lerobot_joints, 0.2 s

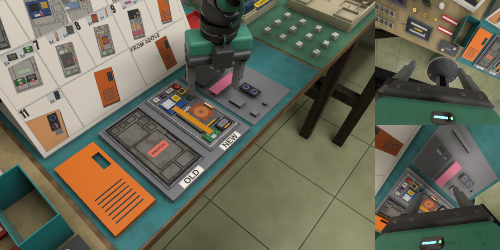R joints 92 63 -97 121 -92 85 -73, 484 -297 47, 0 0 -100, -75 -66 0, 81. L joints 102 45 -81 113 -74 103 -109, 499 183 234, 0 0 -100, 0 -100 0, 110. Torso joints 531. Camera 306 128 467, 31 -56 -77, -87 -49 1
{"right_j1.pos": 91.6, "right_j2.pos": 63.3, "right_j3.pos": -97.1, "right_j4.pos": 121.0, "right_j5.pos": -92.2, "right_j6.pos": 84.6, "right_j7.pos": -73.4, "right_grip.pos": 73, "left_j1.pos": 102.5, "left_j2.pos": 44.7, "left_j3.pos": -80.6, "left_j4.pos": 113.3, "left_j5.pos": -74.4, "left_j6.pos": 102.9, "left_j7.pos": -108.9, "left_grip.pos": 100, "t1.pos": 530.6}

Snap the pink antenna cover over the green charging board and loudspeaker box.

{"right_j1.pos": 91.5, "right_j2.pos": 66.6, "right_j3.pos": -97.2, "right_j4.pos": 120.5, "right_j5.pos": -92.3, "right_j6.pos": 84.7, "right_j7.pos": -94.8, "right_grip.pos": 73, "left_j1.pos": 102.5, "left_j2.pos": 44.7, "left_j3.pos": -80.6, "left_j4.pos": 113.3, "left_j5.pos": -74.4, "left_j6.pos": 103.0, "left_j7.pos": -108.9, "left_grip.pos": 100, "t1.pos": 530.0}
